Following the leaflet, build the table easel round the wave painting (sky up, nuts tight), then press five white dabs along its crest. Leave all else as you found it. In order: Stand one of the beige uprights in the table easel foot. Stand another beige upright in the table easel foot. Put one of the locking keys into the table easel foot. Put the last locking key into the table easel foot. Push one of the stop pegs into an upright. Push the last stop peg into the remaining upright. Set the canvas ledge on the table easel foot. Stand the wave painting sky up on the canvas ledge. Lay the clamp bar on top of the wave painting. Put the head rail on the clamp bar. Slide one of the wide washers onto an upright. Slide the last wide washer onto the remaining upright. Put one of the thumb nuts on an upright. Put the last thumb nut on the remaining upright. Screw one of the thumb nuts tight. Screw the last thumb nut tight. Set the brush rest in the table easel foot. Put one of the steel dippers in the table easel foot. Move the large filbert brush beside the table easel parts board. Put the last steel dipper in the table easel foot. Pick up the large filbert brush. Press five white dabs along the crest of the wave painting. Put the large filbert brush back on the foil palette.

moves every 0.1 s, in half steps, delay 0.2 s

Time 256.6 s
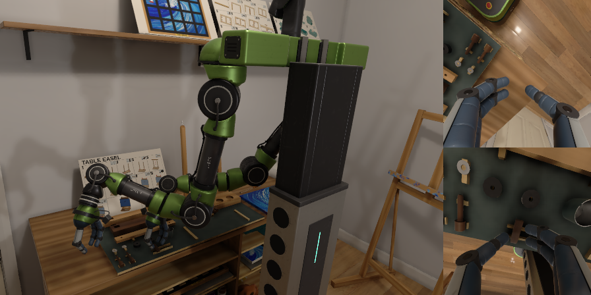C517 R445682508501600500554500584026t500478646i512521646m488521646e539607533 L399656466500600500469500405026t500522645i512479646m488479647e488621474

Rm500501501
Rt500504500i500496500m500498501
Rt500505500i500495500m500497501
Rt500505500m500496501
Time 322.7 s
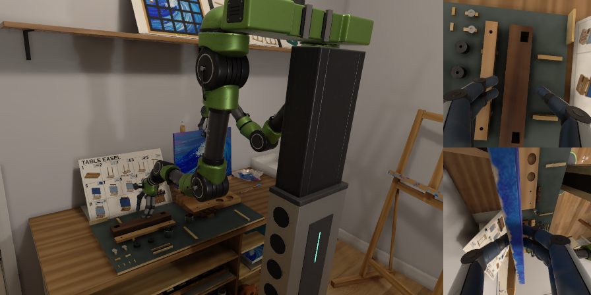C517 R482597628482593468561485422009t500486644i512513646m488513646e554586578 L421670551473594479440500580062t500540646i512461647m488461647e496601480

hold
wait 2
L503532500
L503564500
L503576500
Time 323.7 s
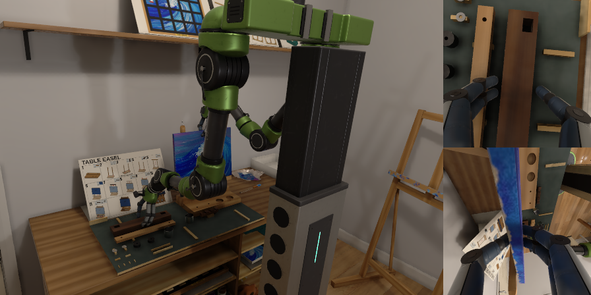C517 R482597629482593468560485422009t500486644i512513646m488513646e554586578 L421681551473594479440501580062t500540646i512461647m488461647e494601483

Lt500496500i500504500m500504500
Lt500495500i500505500m500505500
Lt500495500i500505500m500505500
Lt500495500i500505500m500505500
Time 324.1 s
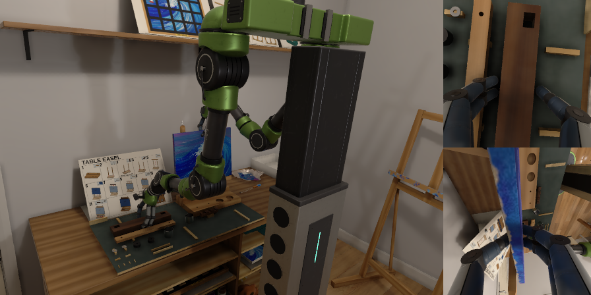C517 R482597629482593468560485422009t500486644i512513646m488513646e554586578 L421682551473594479440500580059t500538646i512462647m488463647e494601483

Lt500495500i500505500m500505500
Lt500495500i500505500m500505500
Lt500495499i500503499m500504499
Lt500485496i500511498m500511498
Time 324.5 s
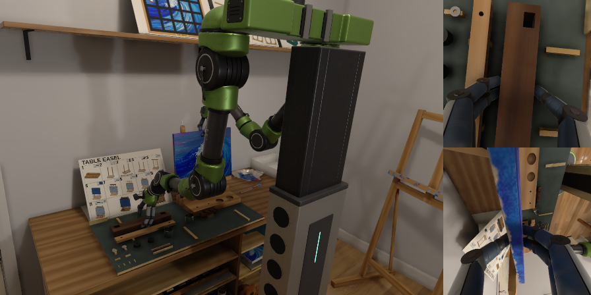C517 R482597629482593468560485422009t500486644i512513646m488513646e554586578 L421682551473594479440500580049t500533646i512467647m488467647e494601483

Lt500475492i500519495m500519495
Lt500473490i500521494m500522494
Lt500473491i500523494m500523494
hold
hold
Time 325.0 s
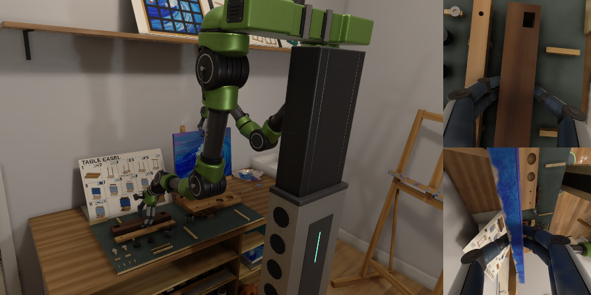C517 R482597629482593468560485422009t500486644i512513646m488513646e554586578 L421683551473594479440500580046t500531645i512468646m488468647e494601483

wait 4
R502498497t500511496i500488495m500489495 L503460500
Rt500499500i500499500m500499500 L504420501
Rt500499500i500501500m500501500 L511382506502498501500
L523366509499498502500
Rt500500499i500502500m500502500 L540360520498498503500
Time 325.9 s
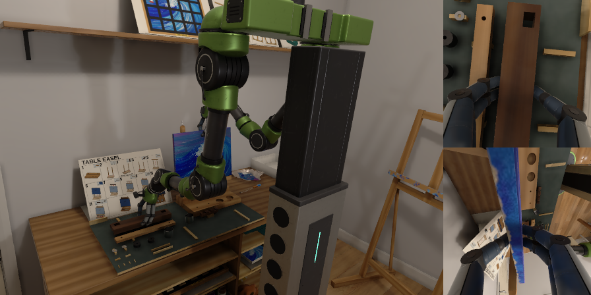C517 R482597629482593468560485422012t500484645i512513646m488513646e554586578 L421675552473594479440500580046t500531645i512468646m488468647e496601480

R500496500t500498500i500502500m500502500 L556360532
R499474502t500492500i500508500m500508500 L570366540
R498450506t500492500 L579370544497498500500
R498432509499502502500t500495500 L585372546
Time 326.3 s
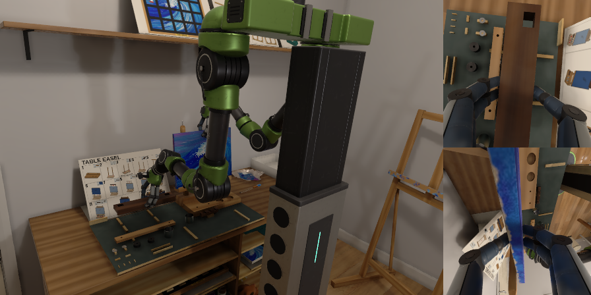C517 R482597628482593468560485422016t500483645i512516646m488516646e553585578 L428653555472593479439499579046t500531645i512468646m488468647e498601478

R504426515498506503500 L587372547
R521420533492522514500t500500501 L589372548500500500500
R541418553487540525500t500499501 L587374550
R561420575483554532500 L588376555
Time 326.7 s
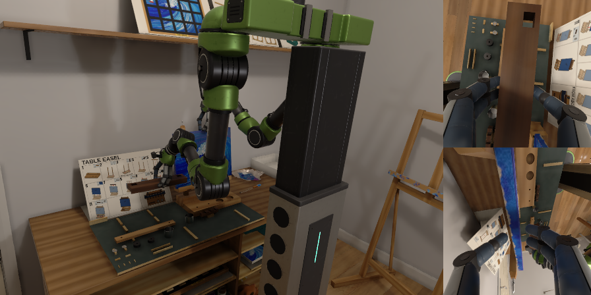C517 R481586630480593468559485421029t500476645i512522646m488522646e551581583 L441632563471593478439500579046t500531645i512468646m488468647e498601484

R579424588481558536500 L586376559500500500500
R594436595481560536500 L582376568
R604452595479560535500 L577378574500500497500
R614474592478560533500 L571382582
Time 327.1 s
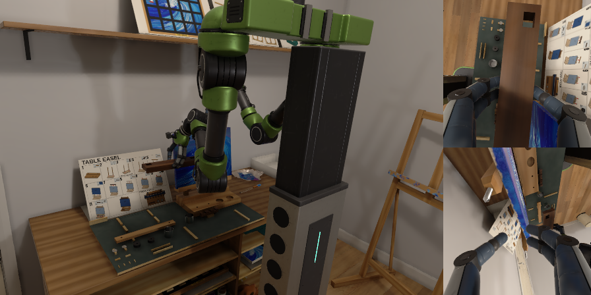C517 R493572645451582470533485407030t500475646i512523646m488523646e559581590 L457609573471593479439499579046t500531645i512468646m488468647e497598496

R619494588478560533500 L565386590498500496500
R622506583478560533500 L556390599498500496500
R617512577479558532500 L551394605496500495500
R584508552486542522500 L544398612496500495500
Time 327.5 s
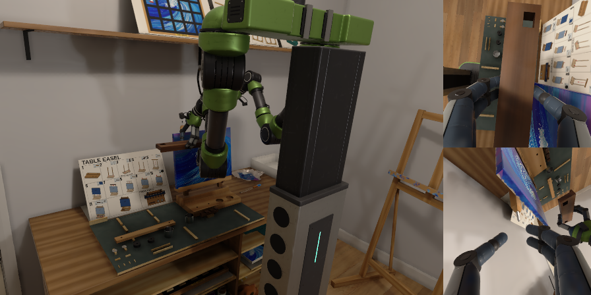C517 R511569661428567482503476403030t500475646i512523646m488523646e572584592 L468590588472593478439501579046t500531645i512468646m488468647e499590518

R545504526 L537404617495500494500
L530408624495500494500
R500498497 L523414627495502494500
R496498495500500500500 L519420629494502491500
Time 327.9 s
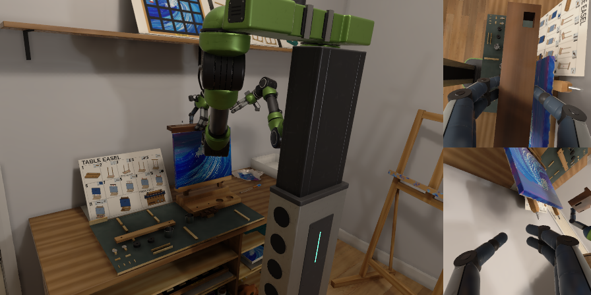C517 R522570668419558492488469406030t500475646i512523646m488523646e579586590 L475574608475593474439506579046t500531645i512468646m488468647e501573540

L518430623494502491500
L515456598494500491500t500475492m500524493
L508490566493500492500
L502532534
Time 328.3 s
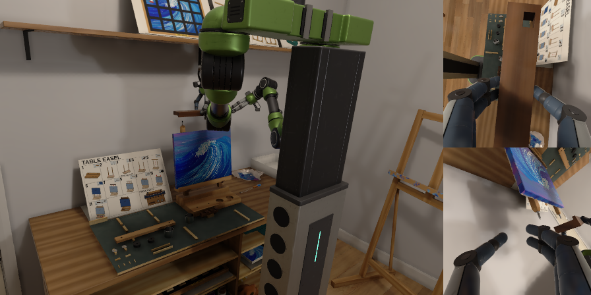C517 R522570668419558492488469406030t500475646i512523646m488523646e579586590 L478562629479593470440512579046t500531645i512468646m488468647e501551556

L496558515
L496552502
L497530498
hold
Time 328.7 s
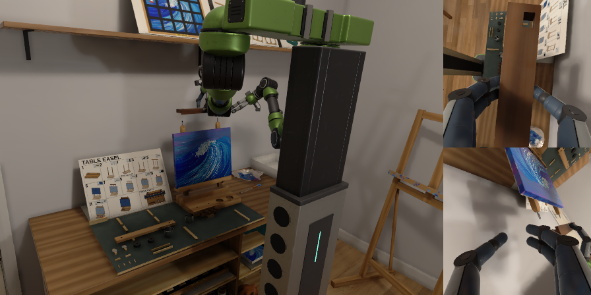C517 R522570668419558492488469406030t500475646i512523646m488523646e579586590 L479569634481593467440516579046t500531645i512468646m488468647e501547558

hold
hold
hold
hold
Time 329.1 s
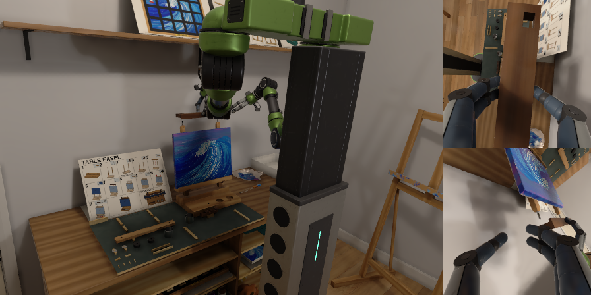C517 R522570668419558492488469406030t500475646i512523646m488523646e579586590 L479570634481593468440515579046t500531645i512468646m488468647e501548558

hold
R498496493 L498498493
hold
L498498493
R499498494
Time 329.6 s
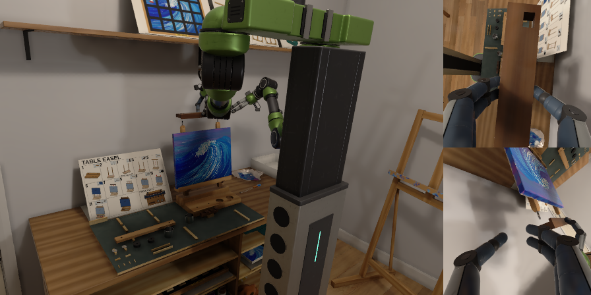C517 R522570668419558492488469406030t500475646i512523646m488523646e579586590 L478571634481593468440515579046t500531645i512468646m488468647e500549557

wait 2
L502508494
L503522492
L503532492498498499500
L503536492
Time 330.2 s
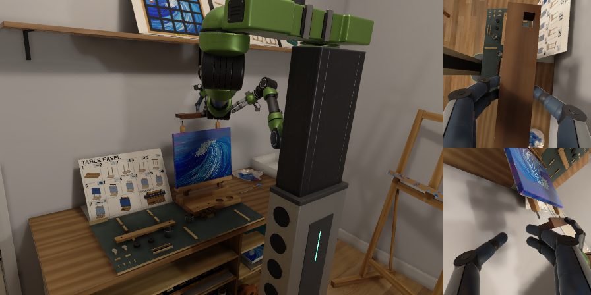C517 R521570668419558492488469406030t500475646i512523646m488523646e579586590 L478571634481593468440515579046t500531645i512468646m488468647e501550557

L503534492
L503536492
L503534492
L504536491
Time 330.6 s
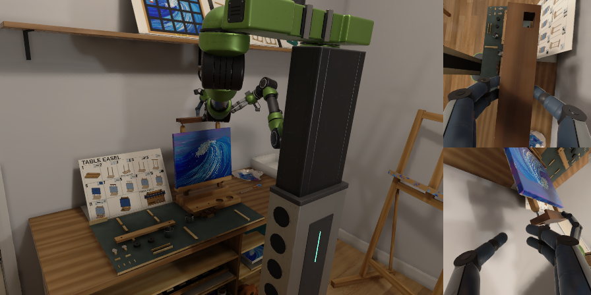C517 R522570668419558492488469406030t500475646i512523646m488523646e579586590 L479578633482593467440516578046t500531645i512468646m488468647e501552556

L504534491
L503534492
L503534492
L502532491
